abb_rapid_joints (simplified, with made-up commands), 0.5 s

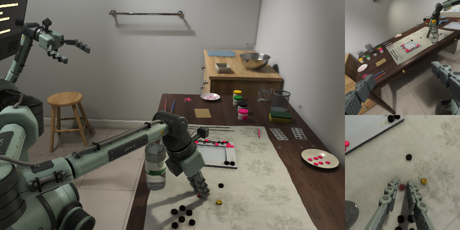R joints 80 129 -80 119 91 -66 -167, 303 -609 25, 38 -14 -91, -36 -93 0, 19. L joints 56 39 -17 125 -78 77 -11, 448 32 268, 19 -91 -37, -98 -16 -10, 116. Torso joints 119. Camera -218 -876 517, 74 51 -43, 57 -82 1
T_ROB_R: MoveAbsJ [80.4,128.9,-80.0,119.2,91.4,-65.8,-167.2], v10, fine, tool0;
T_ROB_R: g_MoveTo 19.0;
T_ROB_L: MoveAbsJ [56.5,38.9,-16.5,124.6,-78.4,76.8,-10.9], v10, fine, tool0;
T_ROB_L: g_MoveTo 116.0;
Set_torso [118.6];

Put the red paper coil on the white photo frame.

T_ROB_R: MoveAbsJ [80.2,128.6,-77.8,118.8,92.5,-67.5,-167.3], v20, fine, tool0;
T_ROB_R: g_MoveTo 13.9;
